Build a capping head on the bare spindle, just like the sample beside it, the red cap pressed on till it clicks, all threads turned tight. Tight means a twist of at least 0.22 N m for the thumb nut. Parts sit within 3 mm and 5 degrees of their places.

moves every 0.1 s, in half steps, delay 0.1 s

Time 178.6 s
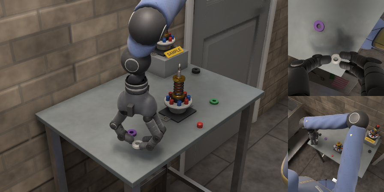C530 R495656463500600500593500464020t500476659i515518661m485520660e552526549

R542442574
R540444576
R540446578e560454542
R542446578
R543446580
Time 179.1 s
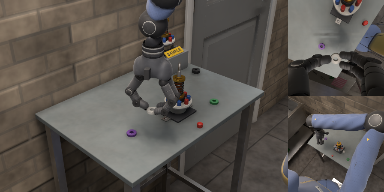C530 R506639482499600499593500465020t500476659i515518661m485520660e570514566

R541446580
R539448580
R540448578e568460530
R540448578e572458528
R540452578e572464526
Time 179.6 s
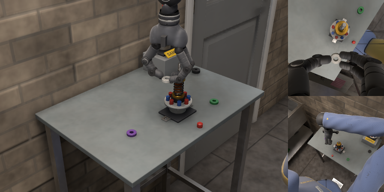C530 R517624503499600499593500465020t500476659i515518661m485520660e591505581

R535462571
R529472560
R520488543
R513502526
R504506513
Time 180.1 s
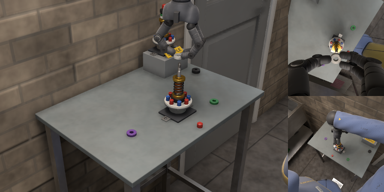C530 R527614519499600499594500465020t500476659i515518661m485520660e609501590

hold
hold
hold
R501510504
R501522504
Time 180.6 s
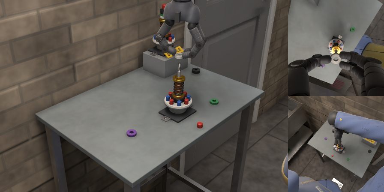C530 R527615521500600500594500465020t500476659i515518661m485520660e610501591

R501528504
R498526502
R500526502
R500532502
R501538504
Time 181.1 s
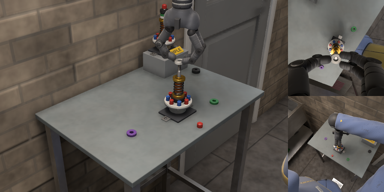C530 R527620521500600500593500465020t500476659i515518661m485520660e607504592

R501544504
R499540504
R500532502
R500520502
hold
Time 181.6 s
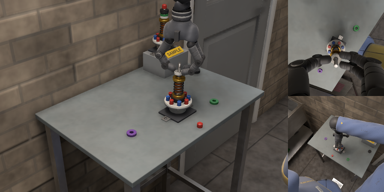C530 R527630521500600500593500464020t500476659i515518660m485520660e604510594

hold
hold
Rt500503499i500498499m500497499
Rt500499500i500499500m500499500
Rt500498500i500502500m500502500
Rt500497500i500503500m500503500
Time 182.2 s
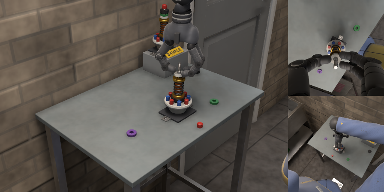C530 R527631521500600500593500465020t500476659i515517660m485520661e603511594

Rt500496500i500505500m500505500
Rt500491500i500513500m500510500
Rt500493500
Rt500496499
hold
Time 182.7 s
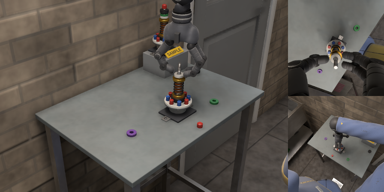C530 R527631521500600500593500465038t500468659i515528661m485529661e603511594

hold
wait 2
R501496504
R501482506
R508482513
R519498525
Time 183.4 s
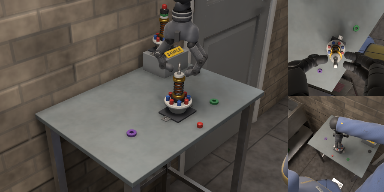C530 R527629521500600500593500465042t500467658i515531661m485531661e604510594

R529522539e521504515
R539544550e527514526
R550562554e530526533
R560570550
R570572540
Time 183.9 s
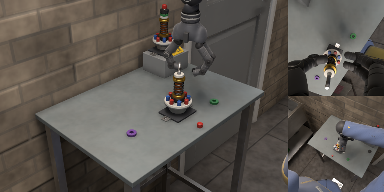C530 R536635531500600500593500464042t500467658i515531661m485531661e613513602

R578572529
R578568517
R570564508e513526518
R552554505
R529542505
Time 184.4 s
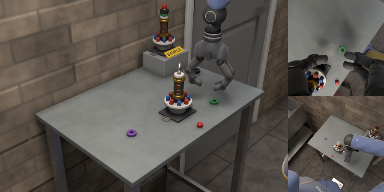C530 R556654537499600500593500464042t500467658i515531661m485531661e623525613

R515528503
R504514501
R500506502
hold
hold
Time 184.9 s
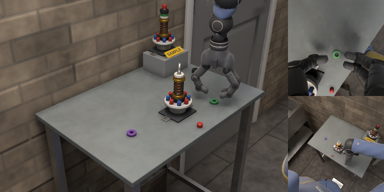C530 R561660537500600500593500464042t500467658i515531661m485531661e624529615

hold
R502520502t500507500i500494499m500494499
R504536499
R502540500
R500534502i500495500m500495500
R501522504t500501500i500495500m500495500
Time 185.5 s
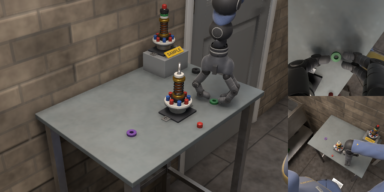C530 R561666537500600500593500464030t500474658i515526660m485526660e621533616

Rt500501500m500495500
R500502502t500502500i500495500m500495500
Rt500503500i500495500m500495500
Rt500504500m500495500
Rt500499500i500495500m500501500
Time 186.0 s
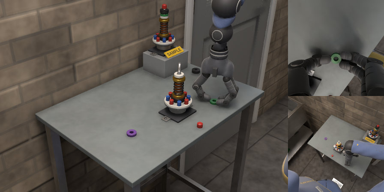C530 R561667537500600500593500464021t500476659i515520660m485520660e621535616

Rt500501499i500499499m500499499
Rt500503498i500498498m500497498
Rt500505498i500498498
Rt500503499i500498499
Rt500504499i500497499m500496499
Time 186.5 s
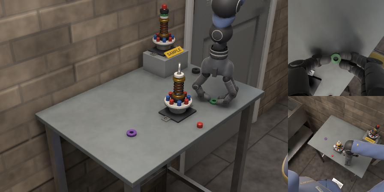C530 R561667537500600500593500464021t500476658i515519660m485519660e621535616

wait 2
R500486502e493474485
R498464502
R489438498m500496498
R481422493t500505498
R470412489i500496499m500495498e497428462
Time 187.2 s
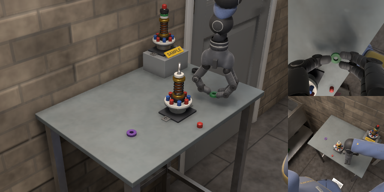C530 R560657536499600500593500464020t500476659i515519660m485519660e623529615

R463410486i500496498e492426457
R456410481e488430455
R452414480t500505497
R445420477
R437424475
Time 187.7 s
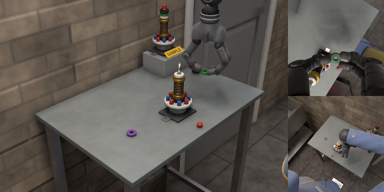C530 R549632531500600500593500464020t500476659i515519660m485519660e624512606

R432432470e453448441
R429442468
R434454471500500500500
R445470477
R465490486
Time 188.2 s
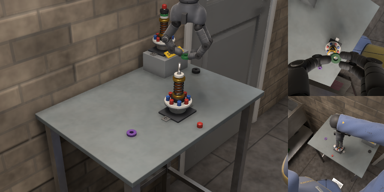C530 R531615522501600500594499465020t500476659i515519660m485519660e613502594

R481504493
R492508499
hold
hold
hold
R499508504
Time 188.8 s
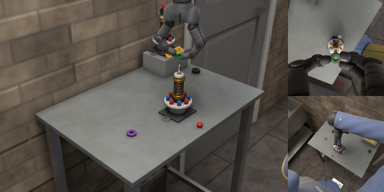C530 R527615520500600500594500465020t500476659i515519660m485519660e609501591

R499518504
R499526504
R499526504
R500524502
R500526502
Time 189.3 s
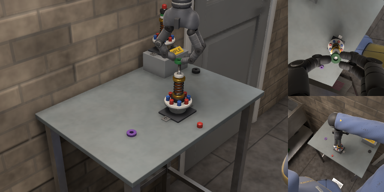C530 R527620520500600500593500464020t500476659i515519660m485519660e607504592

R501532504
R501536504
R500534502
R498528502
R500518502
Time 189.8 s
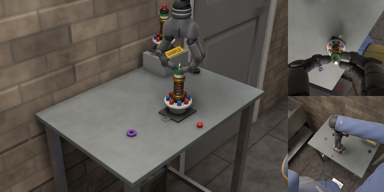C530 R527628520500600500593500464020t500476659i515519660m485519660e604508593

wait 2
R499502504
hold
Rt500503499i500498499m500498499
Rt500501500i500499500m500499500
Rt500498500i500502500m500502500
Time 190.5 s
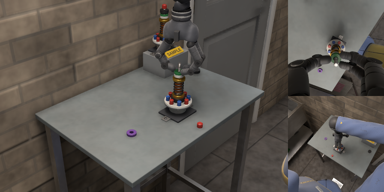C530 R527629520500600500593500464020t500476659i515519660m485519661e603510594

Rt500497500i500503500m500503500
Rt500495500i500505500m500505500
Rt500490500i500512500m500512500
Ri500512500m500512500
hold
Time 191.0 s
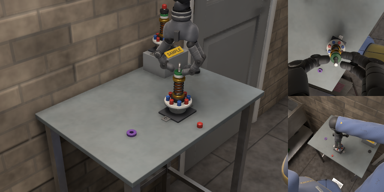C530 R527629520500600500593500464031t500471659i515524660m485524661e603510594

Rt500498500
hold
hold
hold
R501496504
R501484506
